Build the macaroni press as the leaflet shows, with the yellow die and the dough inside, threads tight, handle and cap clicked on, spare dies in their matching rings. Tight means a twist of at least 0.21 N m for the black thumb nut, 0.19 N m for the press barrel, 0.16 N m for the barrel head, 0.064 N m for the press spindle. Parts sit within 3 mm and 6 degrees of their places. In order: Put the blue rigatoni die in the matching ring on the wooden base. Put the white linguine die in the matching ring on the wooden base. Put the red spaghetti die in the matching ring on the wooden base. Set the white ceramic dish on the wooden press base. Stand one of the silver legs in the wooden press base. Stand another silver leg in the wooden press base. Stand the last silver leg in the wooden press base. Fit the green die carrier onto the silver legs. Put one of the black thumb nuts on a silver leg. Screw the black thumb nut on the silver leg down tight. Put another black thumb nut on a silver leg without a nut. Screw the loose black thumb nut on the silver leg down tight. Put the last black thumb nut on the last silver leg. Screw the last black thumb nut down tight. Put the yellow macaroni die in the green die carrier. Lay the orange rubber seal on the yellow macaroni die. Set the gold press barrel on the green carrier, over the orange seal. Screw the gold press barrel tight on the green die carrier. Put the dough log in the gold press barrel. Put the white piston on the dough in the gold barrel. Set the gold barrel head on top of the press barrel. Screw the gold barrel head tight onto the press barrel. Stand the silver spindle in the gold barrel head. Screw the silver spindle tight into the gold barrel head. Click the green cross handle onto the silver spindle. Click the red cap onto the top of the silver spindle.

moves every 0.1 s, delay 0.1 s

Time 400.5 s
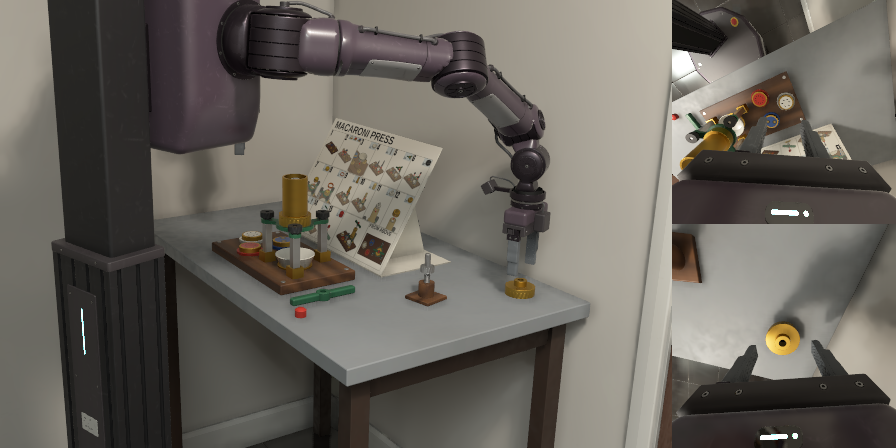C516 R594643657500600500559500581078e549536609 L447598719500600499494501600048e379502733

R497519498
R497523498500499499500
R498520499
R498514499
R498508499
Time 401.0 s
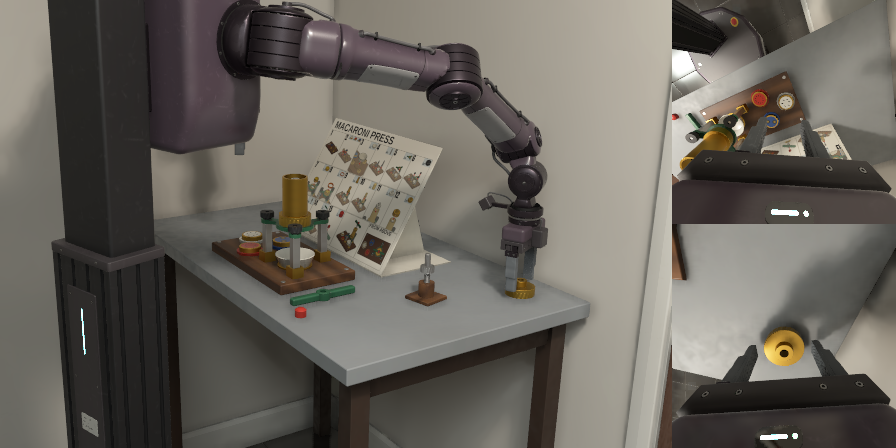C516 R594652657500600500558500581078e547542612 L447598719500600499494501600048e379502733

R499503499
hold
hold
R499499499500500500460
R499499499500500500460
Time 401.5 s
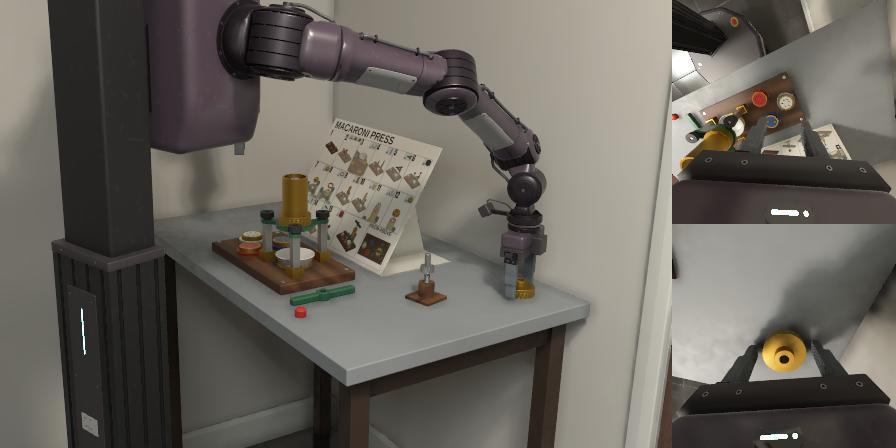C516 R594655656500600500558500581078e546544613 L447598719500600499494501600048e379502733

R498499499500500500460
hold
hold
R498498499500500500460
R498498499500500500490
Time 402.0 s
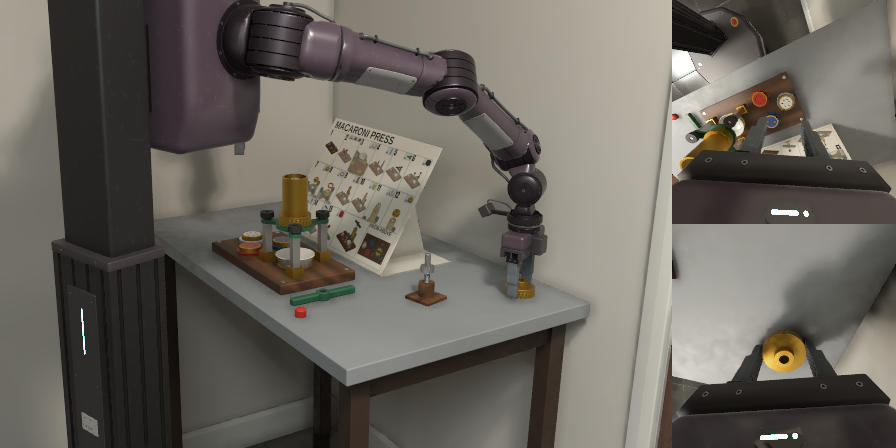C516 R594655657500600500558500581060e546544613 L447598719500600499494501600048e379502733

R499498499500500500490
R499498499500500500490
hold
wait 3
R497486500500499500500
R494473500500497500500
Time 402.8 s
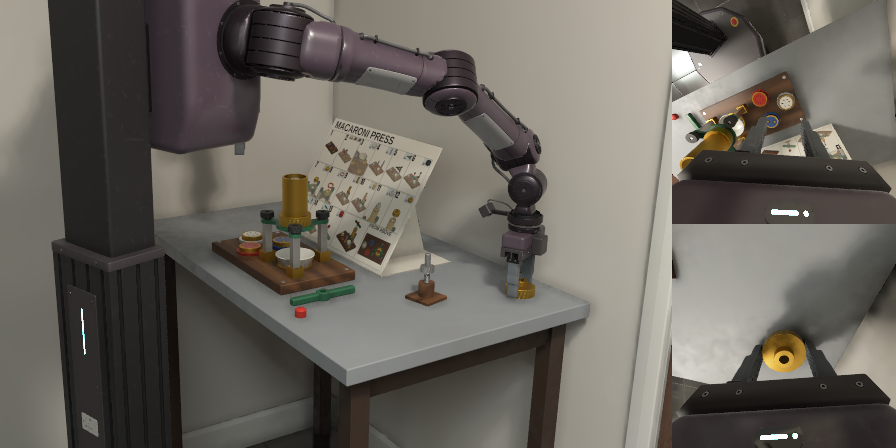C516 R594654656500600500558500582060e546544613 L447598719500600499494501600048e379502733

R487462501500493500500
R478458503500489500500
R472459505500486500500
R468464505500485500500
R467468506500483500500e501477490
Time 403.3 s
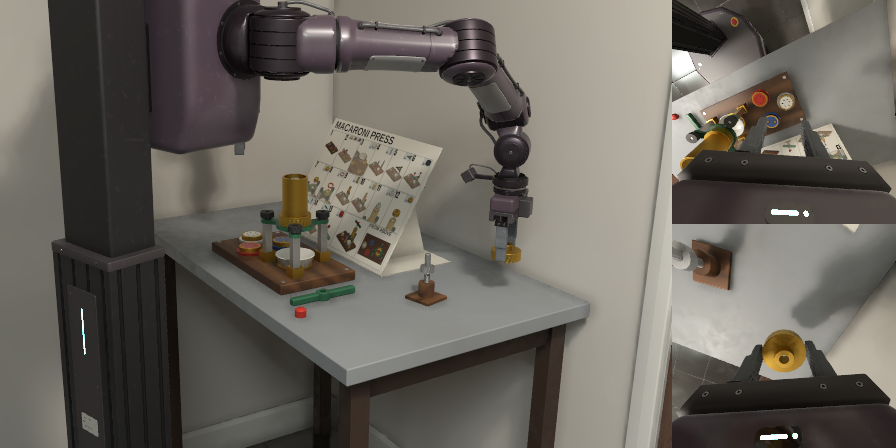C516 R584634658501600500542500591060e551530602 L447598719500600499494501600048e379502733

R466470507500482501500
R465471507499482501500
R464473506499481500500
R465474507500480500500
R465476507500480500500
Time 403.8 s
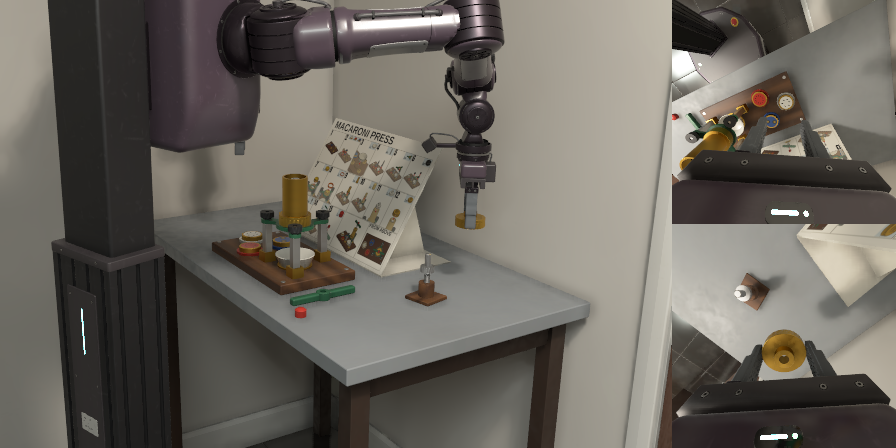C516 R566619662501600500508500600060e551520596 L447598719500600499494501600048e380502733

R465477506500479501500
R464477507500479501500
R464478507500479500500
R464479507500479500500e496486510
R464479507500479500500e495485512
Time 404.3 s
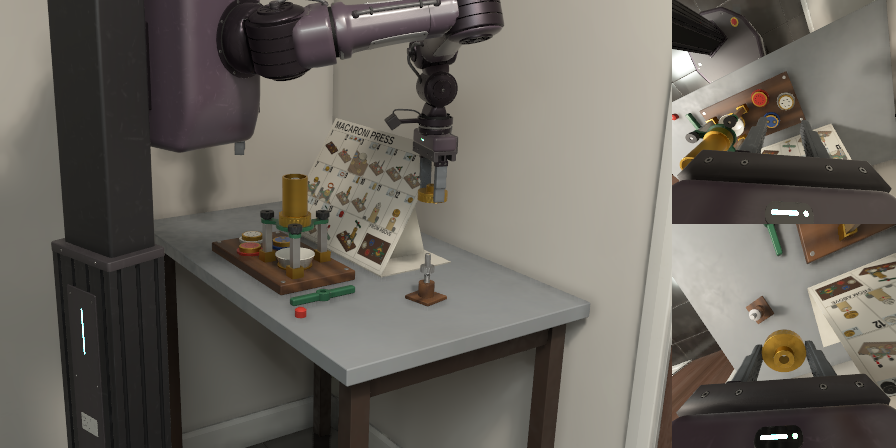C516 R547607666501600500468500595060e550513596 L447598719500600499494501600048e380502733

R463480507500478500500
R462481507500478501500
R463482507500479501500e492483517
R462482507500479500500e489477520
R462482507500480500500e489481520
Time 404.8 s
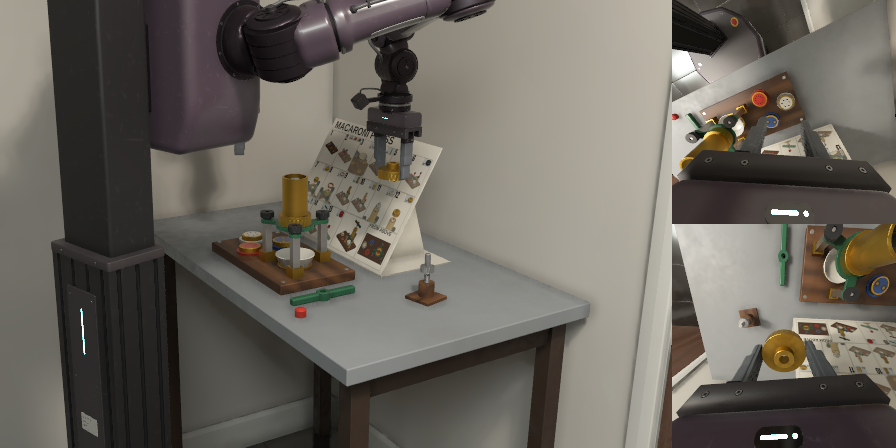C516 R527597670500600500433500574060e547505602 L447598719500600499494501600048e380503733

R461483507500480500500e490487520
R460485507500480500500e489489522
R459486508500481500500e488489523
R458487508500482501500e486489524
R457489508500483501500
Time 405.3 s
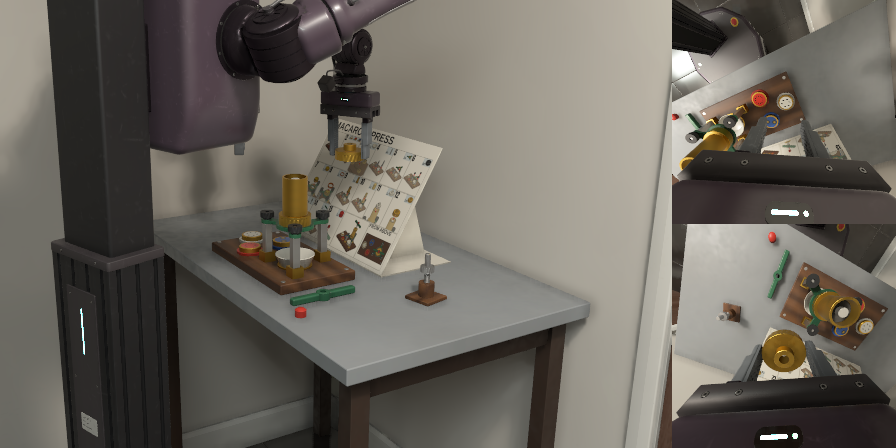C516 R505589675501600500410501544060e541497613 L447598719500600499494501600048e380503733

R456492508500484500500
R455499508500485500500
R458507507500487500500
R471515505500490501500
R485519502501493501500
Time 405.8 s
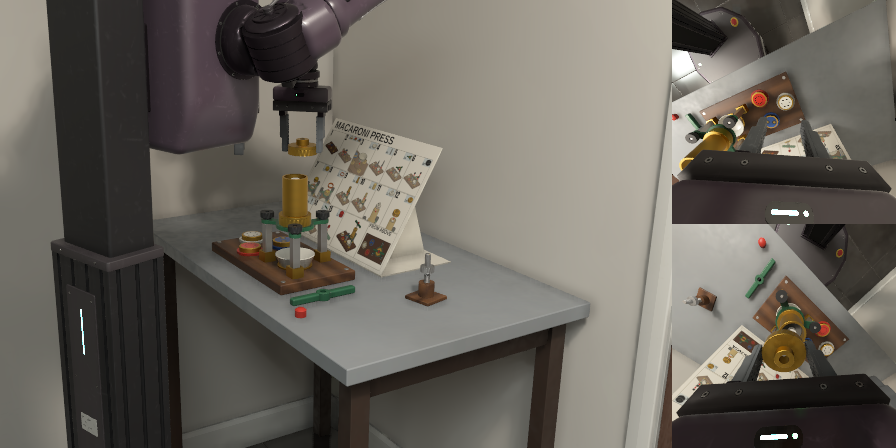C516 R481590679501600499402501517060e531494629 L447598719500600499494501600048e380503733

R495516499
R499509498
R500503498500500500500
hold
hold
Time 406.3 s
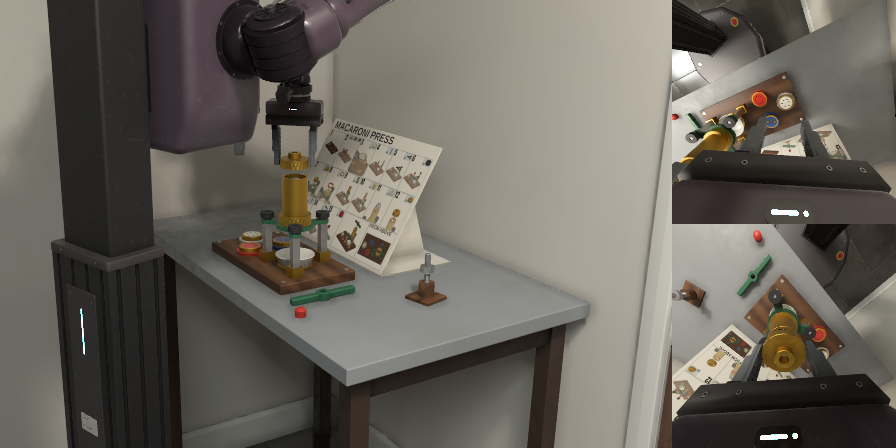C516 R479596680500600500401500513060e530498634 L447598719500600499494501600048e380503733

hold
R501499498
R502499498
R502499498
R501499498
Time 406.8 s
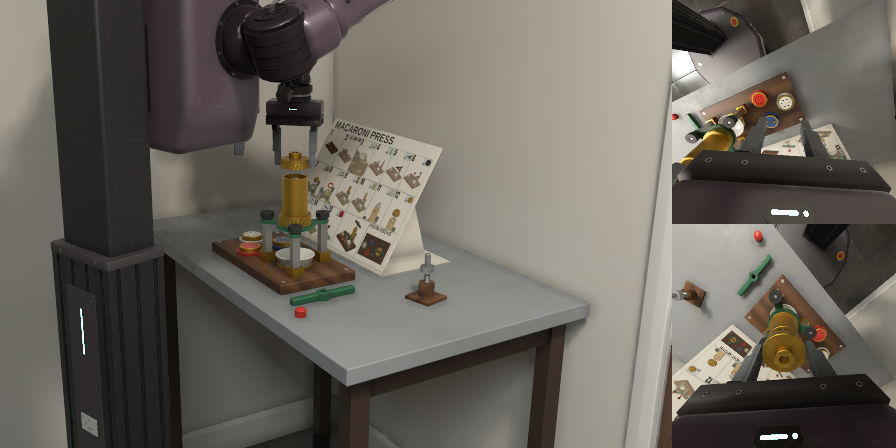C516 R480596680500600500401500513060e530498634 L447598719500600499494501600048e380503733

hold
hold
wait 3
R499500498499500496500
R498502498499500491500
R496503499499500489500e475492521
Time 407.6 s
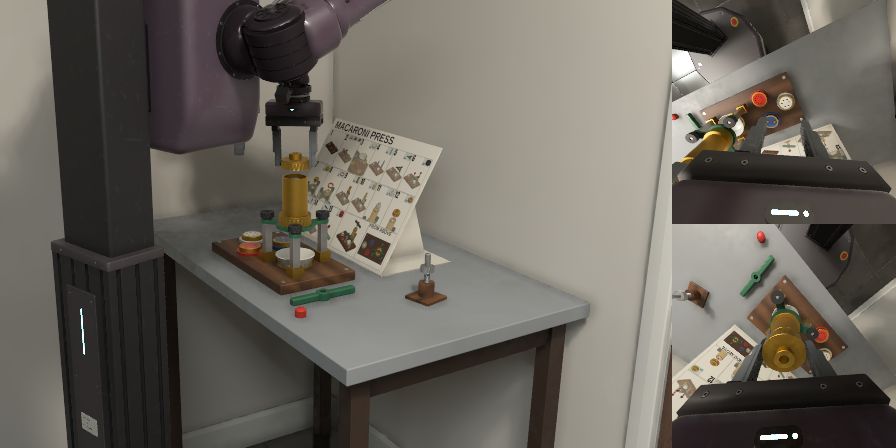C516 R480596679504600499401504513060e529497635 L447598719500600499494501600048e380503733

R496504499499500490500e473489519
R498504498499500494500e481491511
R500505498e491495504
R501504498e497499502
R501503498e499501502
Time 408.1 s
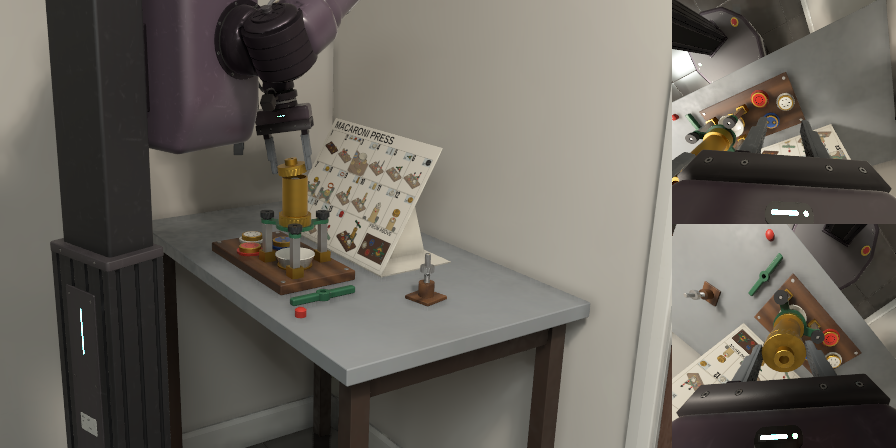C516 R478599679516599497402516513060e518493642 L447598719500600499494501600048e380503733

hold
R501500499
R502499499
R503499498
R503499497500500502500
